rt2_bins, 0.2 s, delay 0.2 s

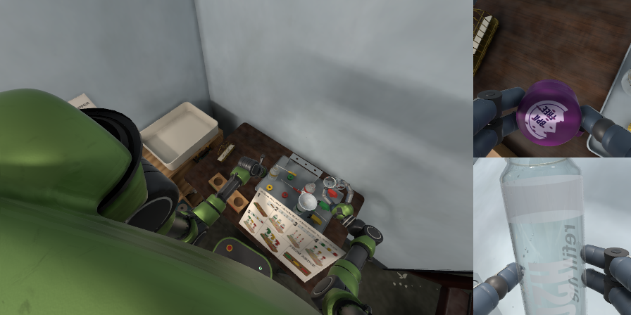R 587 -203 291, 78 56 27, 28 -71 64, 48, tips 0 -33 145, 12 32 146, -12 32 146. L 538 175 163, 43 32 -84, 19 -94 -27, 43, tips 0 29 144, 12 -31 146, -12 -31 146. Base. Camera 92 33 1043, 45 26 -86, 50 -87 0

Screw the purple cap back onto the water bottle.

0 128 128 128 128 128 128 186 128 128 128 128 128 128 128 128 128 134 106 148 157 114 78 199 128 128 128 128 128 128 128 128 128 128 128 128
